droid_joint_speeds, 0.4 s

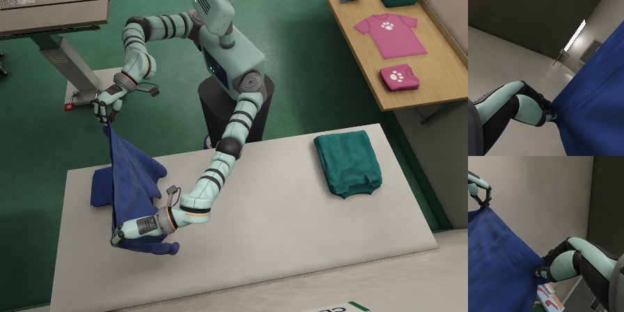R joints 122 20 -66 66 60 -72 92, 586 172 587, 66 28 -70, 68 19 71, 0, tips 14 31 105, 19 42 105, 3 36 104. L joints 86 53 19 37 78 -66 -26, 696 495 589, 81 -14 -57, -56 14 -82, 0, tips 16 -32 105, 19 -44 106, 4 -34 103. Torso joints 276. Base. Camera 473 667 1147, -22 -30 -93, -81 59 0

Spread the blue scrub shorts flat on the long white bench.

[0.00, 0.00, 0.00, 0.00, 0.00, 0.00, 0.00, 1.00, 0.000, 0.000, 0.000, 0.000, 0.000, 0.000, 0.000, 0.000, 0.000, 0.00, 0.00, 0.00, 0.02, -0.01, 0.00, 0.02, 1.00, 0.000, 0.000, 0.000, 0.000, 0.000, 0.000, 0.000, 0.000, 0.000, 0.000, 0.000, 0.000, 0.000]
